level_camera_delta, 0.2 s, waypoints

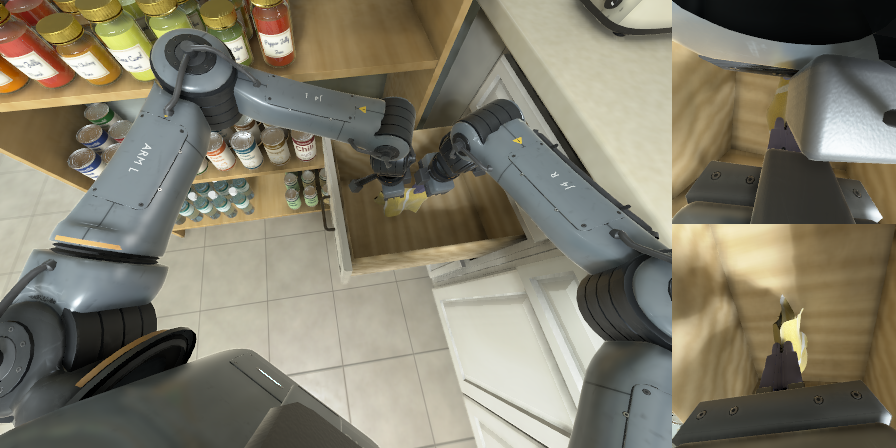R 239 564 329, -6 98 18, 18 18 -97, 3. L 159 568 319, 24 96 15, 11 13 -99, 2. Base. Head 31 69. Camera 1183, 0 93 36, 100 0 0

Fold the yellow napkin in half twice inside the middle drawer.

R497504517505500501498 L496503516507499503503 B500500500
